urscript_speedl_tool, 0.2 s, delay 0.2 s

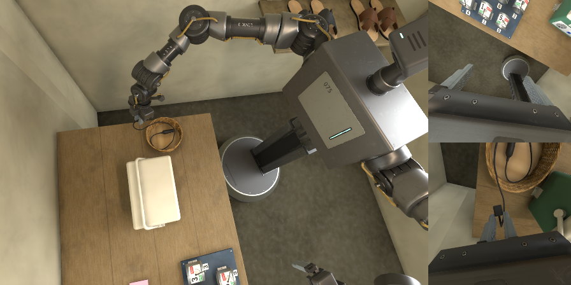R -165 1005 403, -19 96 -21, 66 -3 -75, 17. L 382 678 -190, 0 100 0, -43 0 90, 110. Base. Camera 1190, 16 94 30, 99 -17 0

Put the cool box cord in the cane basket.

speedl(in_tool([0.002, 0.190, 0.059, -0.02, 0.02, -0.70]), a=5) # right
rq_move(255) # right
speedl(in_tool([0.000, 0.000, 0.000, 0.00, 0.00, 0.00]), a=5) # left
rq_move(0) # left
set_base([0.000, 0.000, 0.00])
